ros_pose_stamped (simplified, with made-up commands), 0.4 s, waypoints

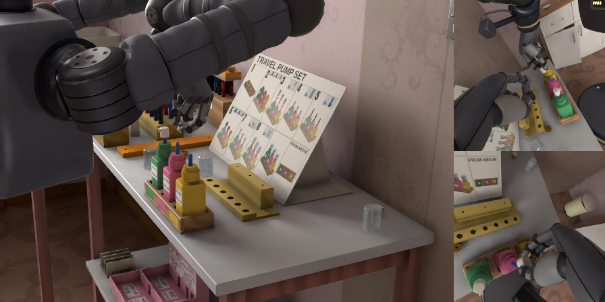R 376 -33 1015, -11 33 -94, 29 -89 -35, 10, tips 16 33 125, 24 59 125, 6 56 125, -10 42 58, -21 40 52. L 474 121 1076, -24 -10 -97, 21 97 -15, 0, tips 33 -78 95, 29 -110 122, 5 -41 64, -10 -38 59, -22 -37 55. Base. Camera -430 -1013 1413, 65 68 -34, 73 -68 1
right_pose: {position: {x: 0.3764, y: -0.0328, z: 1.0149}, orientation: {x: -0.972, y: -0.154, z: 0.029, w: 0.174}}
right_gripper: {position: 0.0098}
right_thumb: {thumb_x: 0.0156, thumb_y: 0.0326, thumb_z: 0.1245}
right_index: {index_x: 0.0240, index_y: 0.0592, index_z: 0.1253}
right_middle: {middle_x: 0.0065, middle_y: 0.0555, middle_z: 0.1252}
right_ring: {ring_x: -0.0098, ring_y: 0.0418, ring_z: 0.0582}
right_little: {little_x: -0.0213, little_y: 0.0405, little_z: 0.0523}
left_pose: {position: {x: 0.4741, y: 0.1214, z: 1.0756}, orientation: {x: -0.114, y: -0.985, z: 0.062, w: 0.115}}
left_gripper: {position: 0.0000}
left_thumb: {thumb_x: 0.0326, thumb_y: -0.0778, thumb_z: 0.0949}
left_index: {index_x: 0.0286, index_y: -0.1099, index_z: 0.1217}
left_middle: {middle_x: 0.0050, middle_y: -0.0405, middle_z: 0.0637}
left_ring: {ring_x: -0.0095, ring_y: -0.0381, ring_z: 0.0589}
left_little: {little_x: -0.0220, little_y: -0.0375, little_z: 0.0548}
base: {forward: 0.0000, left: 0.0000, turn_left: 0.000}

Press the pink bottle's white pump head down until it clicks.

right_pose: {position: {x: 0.3765, y: -0.0328, z: 1.0157}, orientation: {x: -0.972, y: -0.154, z: 0.029, w: 0.175}}
right_gripper: {position: 0.0000}
right_thumb: {thumb_x: 0.0170, thumb_y: 0.0389, thumb_z: 0.1230}
right_index: {index_x: 0.0229, index_y: 0.0537, index_z: 0.1235}
right_middle: {middle_x: 0.0065, middle_y: 0.0549, middle_z: 0.1249}
right_ring: {ring_x: -0.0099, ring_y: 0.0419, ring_z: 0.0583}
right_little: {little_x: -0.0213, little_y: 0.0405, little_z: 0.0533}
left_pose: {position: {x: 0.4833, y: 0.0642, z: 1.0423}, orientation: {x: -0.362, y: -0.917, z: 0.113, w: 0.120}}
left_thumb: {thumb_x: 0.0331, thumb_y: -0.0785, thumb_z: 0.0947}
left_index: {index_x: 0.0289, index_y: -0.1093, index_z: 0.1217}
left_middle: {middle_x: 0.0050, middle_y: -0.0405, middle_z: 0.0636}
left_ring: {ring_x: -0.0096, ring_y: -0.0376, ring_z: 0.0590}
left_little: {little_x: -0.0217, little_y: -0.0377, little_z: 0.0552}
base: {forward: -0.0002, left: 0.0000, turn_left: 0.000}
